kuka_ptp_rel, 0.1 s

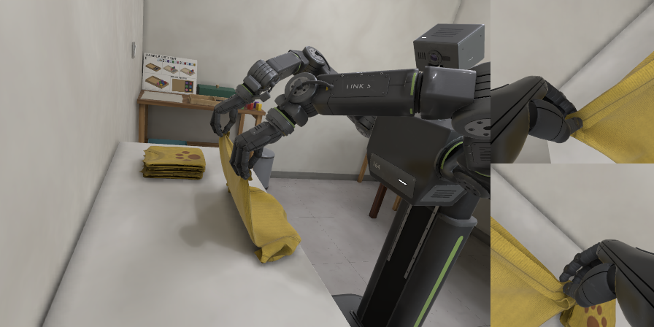R joints 128 33 -126 91 -89 55 -122, 615 -159 219, -1 0 -100, 100 0 -1, 0, tips 12 38 102, 22 46 104, 4 50 105, -10 43 102, -24 45 92. L joints 128 26 -125 90 92 -55 63, 613 111 219, -1 0 -100, -100 0 1, 0, tips 14 -39 102, 15 -51 106, 3 -45 104, -10 -43 102, -24 -44 92. Torso joints 627. Base. Camera 789 672 472, -28 -89 -37, -96 23 15

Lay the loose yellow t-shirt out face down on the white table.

R: PTP_REL {A1 -1.86, A2 -0.42, A3 0.65, A4 -1.58, A5 -0.79, A6 -0.37, A7 -0.37}
L: PTP_REL {A1 -1.98, A2 -0.37, A3 0.85, A4 -1.59, A5 -1.08, A6 0.08, A7 -0.33}
